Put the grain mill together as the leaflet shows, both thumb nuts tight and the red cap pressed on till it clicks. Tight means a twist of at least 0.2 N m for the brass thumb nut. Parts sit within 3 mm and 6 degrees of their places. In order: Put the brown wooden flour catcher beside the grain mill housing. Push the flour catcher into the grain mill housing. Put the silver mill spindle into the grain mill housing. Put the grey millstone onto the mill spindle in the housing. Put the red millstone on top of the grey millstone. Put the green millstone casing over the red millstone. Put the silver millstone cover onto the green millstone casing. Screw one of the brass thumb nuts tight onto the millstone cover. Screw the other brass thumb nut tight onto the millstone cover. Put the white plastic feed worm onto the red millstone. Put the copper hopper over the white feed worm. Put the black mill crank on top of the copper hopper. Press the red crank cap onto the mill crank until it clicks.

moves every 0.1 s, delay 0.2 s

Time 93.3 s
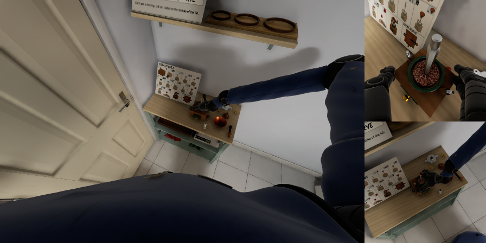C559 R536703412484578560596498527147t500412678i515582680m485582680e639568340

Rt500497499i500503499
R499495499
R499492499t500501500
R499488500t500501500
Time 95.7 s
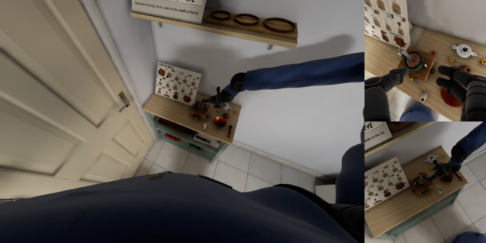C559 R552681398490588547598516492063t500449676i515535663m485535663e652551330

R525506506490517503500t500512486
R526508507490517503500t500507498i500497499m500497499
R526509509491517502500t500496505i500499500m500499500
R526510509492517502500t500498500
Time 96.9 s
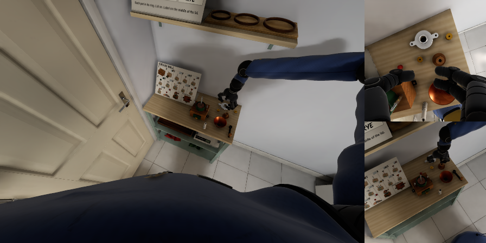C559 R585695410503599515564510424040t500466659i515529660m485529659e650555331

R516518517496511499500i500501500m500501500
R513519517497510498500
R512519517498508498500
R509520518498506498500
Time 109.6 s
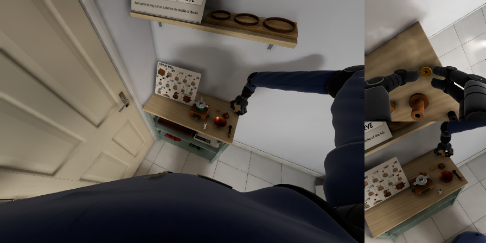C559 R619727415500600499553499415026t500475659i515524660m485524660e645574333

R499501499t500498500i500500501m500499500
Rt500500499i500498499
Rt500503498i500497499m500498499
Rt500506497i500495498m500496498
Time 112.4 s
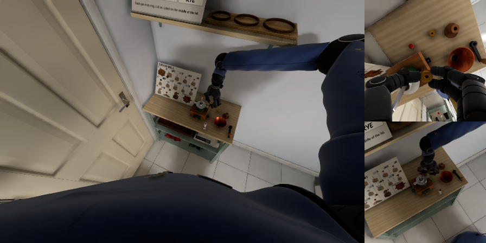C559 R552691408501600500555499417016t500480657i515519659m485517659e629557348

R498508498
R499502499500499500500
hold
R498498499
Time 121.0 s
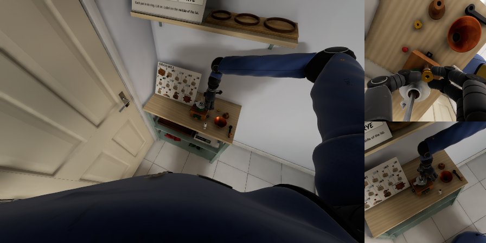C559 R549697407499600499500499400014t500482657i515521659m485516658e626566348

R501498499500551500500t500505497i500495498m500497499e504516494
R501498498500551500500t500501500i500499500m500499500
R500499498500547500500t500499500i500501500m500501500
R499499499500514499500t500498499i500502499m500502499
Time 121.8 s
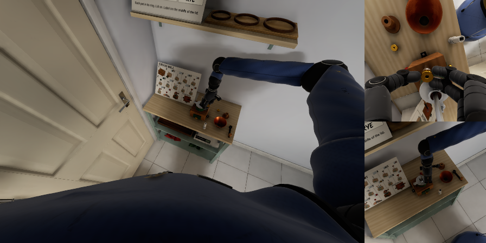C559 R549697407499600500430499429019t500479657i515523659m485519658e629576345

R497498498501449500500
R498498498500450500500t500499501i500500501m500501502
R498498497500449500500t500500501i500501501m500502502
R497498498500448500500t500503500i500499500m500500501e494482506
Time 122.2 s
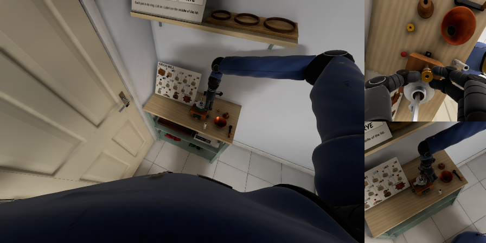C559 R548697407500600500497500400019t500479657i515523659m485519658e627569347

R498499498500466500500t500507497i500495498m500496498
R499498500500506500500t500512494i500491496m500491496
R501499500500539500500t500513493i500489495m500490495
R501499499500552500500t500510495i500492497m500493497
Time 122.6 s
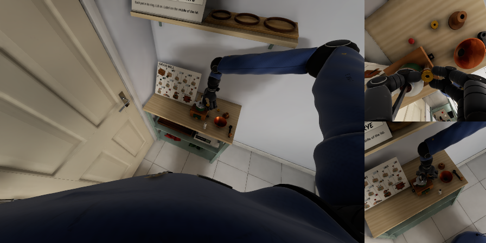C559 R548697407500600499550499413016t500481658i515522659m485518659e625562350

R501498499500553500500t500511495i500491497m500493498e505517494
R501498499500553500500t500510495i500492497m500494498
R501498499500552500500t500509495i500493497m500495498
R501499498500551500500t500508496i500493498m500496498
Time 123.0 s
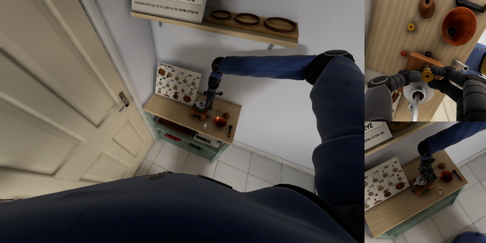C559 R549697407499600499481499402014t500482658i515521659m485517659e627569347

R501498498500551499500t500507496i500494498e502516495
R500499498500548499500t500506497i500495498m500497499
R500499498500531500500
Rt500505497m500497499
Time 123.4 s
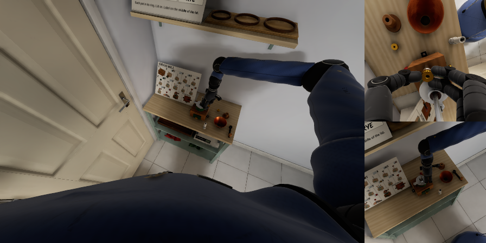C559 R549697407499600500420499441014t500482658i515521660m485517659e629575344

Ri500496498
hold
Rt500504498i500497499m500498499
Rt500501500i500499500m500499500e499495502
R498499498500496499500t500499500i500501500m500501500
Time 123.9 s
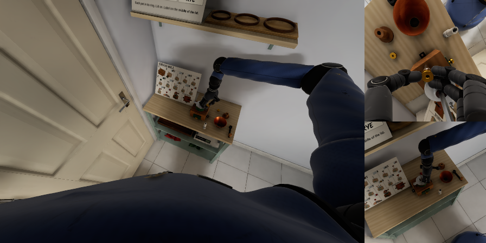C559 R550697407499600500410499456015t500482658i515522659m485517659e630578343

R498499499500479499500t500498500i500502500m500502500e496488505
R497499499500460500500t500498500i500502500m500503500
R497498499501450500500m500502500
R497499499501447500500e494485507
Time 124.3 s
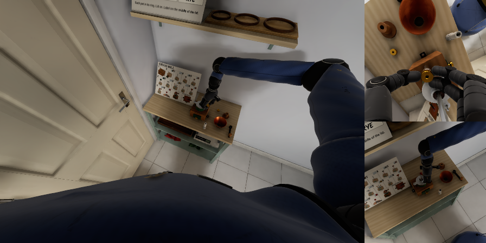C559 R549697407500600500421499439019t500480658i515523660m485519659e629575345

R498498499500447500500i500498500
R497498499500447500500t500500499i500497500
R497498498500447500500t500499500i500496500
R497498498500448500500t500501500i500500499m500499500e491482508
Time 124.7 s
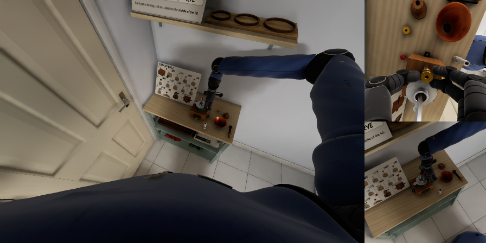C559 R549698407500600499485499401021t500479658i515523660m485520659e627568348

R498498498500450500500t500504499i500499499m500498499
R499498499500482500500t500509497i500496498m500494498
R499498499500523500500t500512494i500491496m500491496
R501499499500547500500t500512493i500491496m500490496
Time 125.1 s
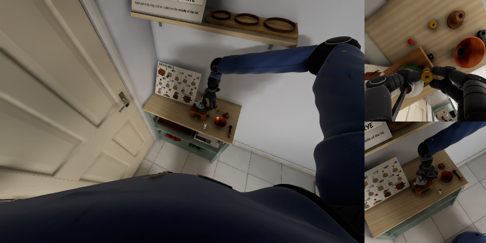C559 R548697407500600499553499415018t500480658i515522659m485519659e624560350

R501498499500552500500t500511494i500490496e506519494
R501498499500552500500i500492497m500493497
R501498499501552500500t500509495m500494498
R501498499500551500500t500508496i500494498m500495498
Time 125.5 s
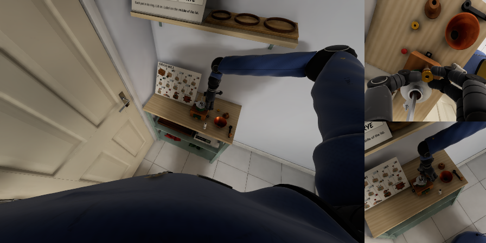C559 R549697407499600499492499400014t500482658i515520659m485516658e626565348

R501498498500551500500t500503498i500497499m500498499e503516495
R501499498500551500500t500499500i500500499m500500499
R500499498500536499500t500498500i500502500m500501500
R499499499500498499500t500498500m500502500
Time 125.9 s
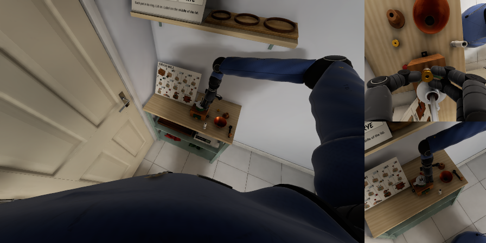C559 R549697407499600500427499432015t500481658i515521659m485517659e629572345

R498498500500465500500i500502500m500501500
R497498500500451500500e494485507
R497499499501449500500
R497498499501448500500
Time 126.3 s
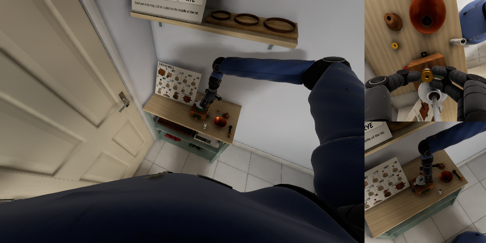C559 R549697407499600499435499424020t500479658i515523659m485519659e628573345

R498498498500449500500i500498500e493485507
R498498498500449500500i500497501m500501501
R497499498500448500500t500502499i500500501m500500501
R497499498500450500500t500504499i500499500m500498500e493483506
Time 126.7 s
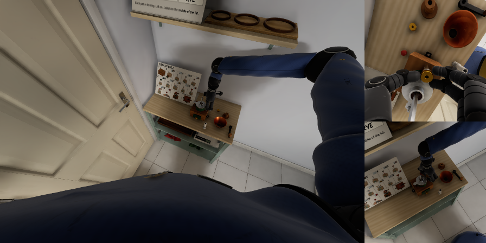C559 R549697407500600499504499400020t500479658i515523659m485519659e626566348

R498498498500482500500t500508497i500496498m500494498
R499498499500523500500t500511494i500491495m500491495
R501498500500547500500t500509495i500492496m500493496
R501498500500552500500t500510495i500492496m500493497
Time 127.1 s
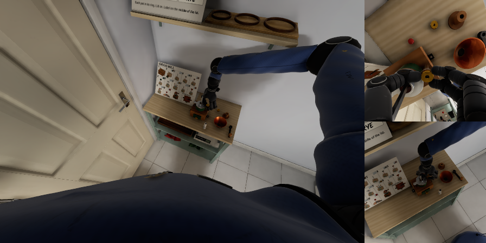C559 R548697407500600499545499411016t500481658i515522660m485518659e624560350

R501498499500552500500m500494498e507517493
R501497499500552500500t500509496i500493497
R501498499500551500500t500507496i500494497m500495498
R501498498500551500500t500503498i500497499m500498499
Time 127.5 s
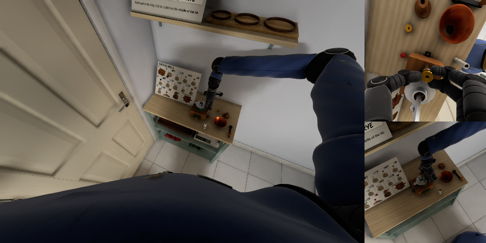C559 R549697407499600499474499404014t500482658i515521659m485517659e627567347

R501498498500551499500t500499500i500500499m500500499e502516495
R500498498500536499500t500498500i500502500m500502500
R498498499500498500500i500502500
R498498500500465500500
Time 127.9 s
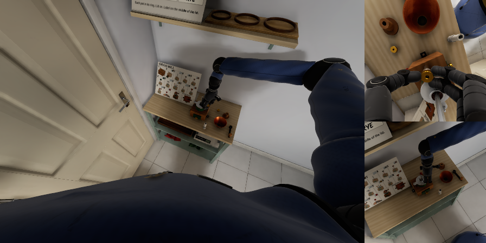C559 R549697407499600500416499446017t500480658i515522659m485518659e629574345

R497498500500450500500e494485507
R497499499500448500500i500498500
R498499499501449500500m500501499
R497499498501450500500e495483506
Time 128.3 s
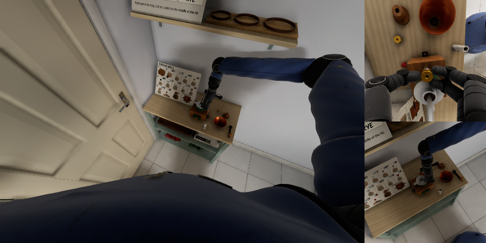C559 R549697407499600499451499413020t500479658i515523659m485519659e628571346

R498498498500449500500i500501500m500500501
R497498498500448500500i500500501m500501501
R497498498500450500500t500502499i500498499m500499500
R499498498500482500500t500506497i500494498m500495498
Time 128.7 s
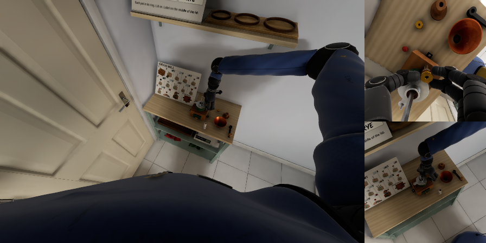C559 R548697407500600499522499403020t500479658i515522660m485520659e625563349

R500498500500523500500t500511495i500491496m500492496
R501499500500547500500t500510495i500491496m500492497e505517495
R501498500500551500500t500511495i500491496m500493497
R501498499500551500500i500491496m500493497
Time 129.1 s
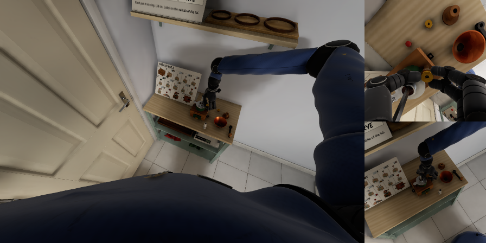C559 R548697407500600499528499404015t500481657i515521659m485517658e625562349

R501498499500551500500t500509495
R501498499500551500500t500508496i500493497m500494498e505516494
R501498498500551499500t500503498i500497499m500498499
R500498498500551499500t500499500i500501500m500501500
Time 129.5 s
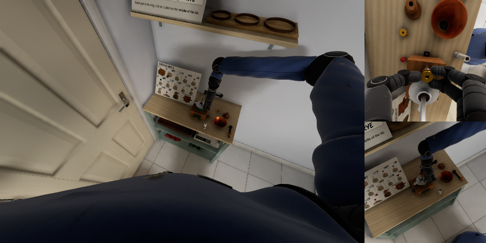C559 R549697407499600499456499410015t500482657i515520659m485517659e628569346

R500498499500536500500t500498500i500502500m500502500
R499499499500498500500
R498499500500464500500e496488505
R497499500500450500500
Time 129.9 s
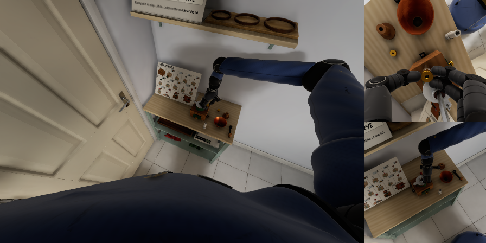C559 R550697407499600500414499449019t500479658i515522660m485519659e629575344

R496498499501449500500i500499500
R497498499501449500500m500500499
R498498498500449500500i500499499
R498499498500449500500i500499500m500501501e493482507
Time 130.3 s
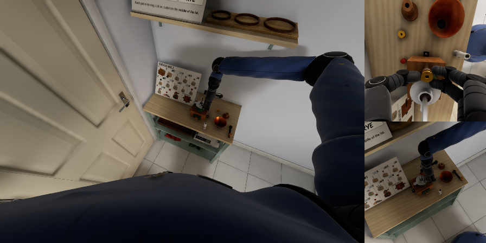C559 R549697407499600500467500406019t500479658i515523660m485520659e628569347

R497499498500448500500
R497498498500450500500t500502500i500498500m500499501
R498498498500482500500t500506497i500494498m500495498
R500498499500522500500t500511495i500490496m500491496
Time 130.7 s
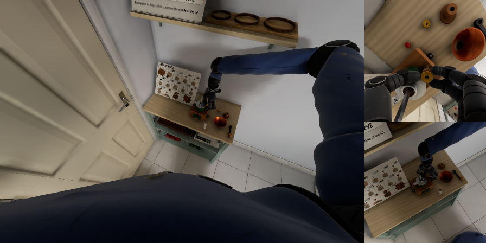C559 R548697407500600499541499409020t500479658i515522660m485521660e625562350

R501499500500546500500t500512494i500489495m500491496
R501498500500553500500e506517494
R500498500500553500500t500510495i500491496
R500498499500553500500t500509496i500492497m500494498
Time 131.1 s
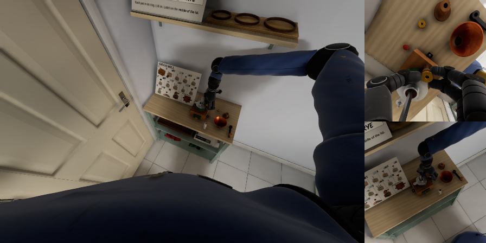C559 R549697407499600499511499401015t500481657i515520659m485517659e626564349

R500498499500553500500t500508496i500493497
R501498499500552499500t500507496m500495498
R500498499500551499500t500507497i500494497m500496498e502515495
R500498498500539500500t500506497
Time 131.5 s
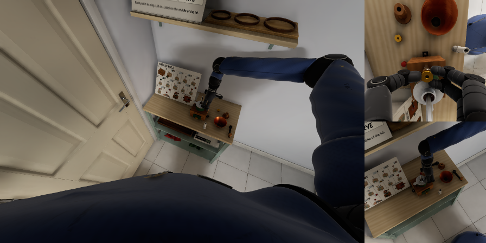C559 R549697407499600500438499421015t500481658i515520660m485518659e628571346

R499498499500520500500
Rt500505497i500495497m500497498
Rt500504498i500496498m500497499
Ri500495498
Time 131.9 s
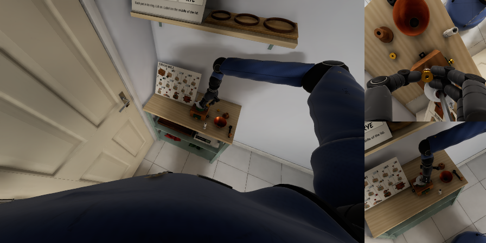C559 R550698407499600500410499457015t500481658i515520660m485518659e629576344

Rt500502499i500497499m500498500
R499499499t500501500i500499500m500499500
R499499499500488500500t500499500i500501500m500501500
R498499499500468500500t500498500i500502500m500503500
R498499499500454500500e496485506
R497498500501450500500
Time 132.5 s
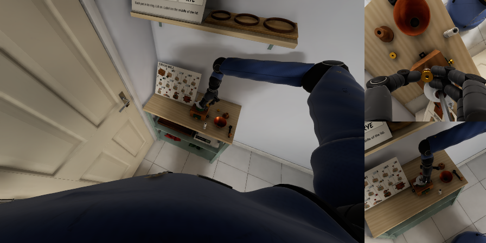C559 R550697407499600500413499451017t500480658i515522661m485519660e629576344

R497498499501449500500i500499500
R497498499500448500500
R498499498500448499500
R498498499500448500500t500501500i500499499m500499500e491482508
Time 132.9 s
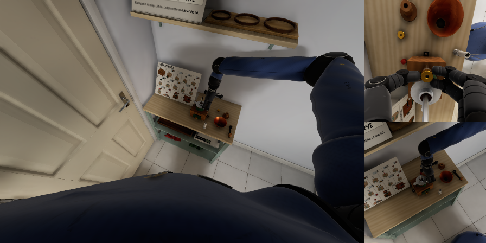C559 R549697407499600500465500406021t500478658i515523661m485521660e628569347

R497499497500448500500t500503499i500497498m500498499
R497498498501460500500t500506498i500495498m500496499
R499499498500498500500t500509495i500492496m500492496
R500498500500534500500t500512493i500489495m500491495
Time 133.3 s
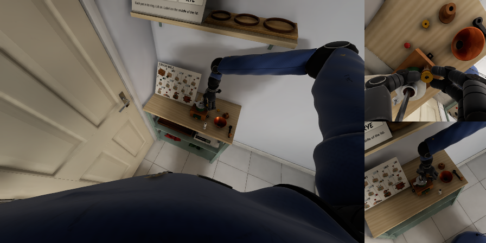C559 R548698407500600499539499408019t500479658i515522660m485521660e624562350

R501498500500550500500t500511494i500490496m500493497
R501498500500553500500m500494498e506517494
R501498499500552500500t500510496
R501498499500551500500t500509496i500492497m500495499
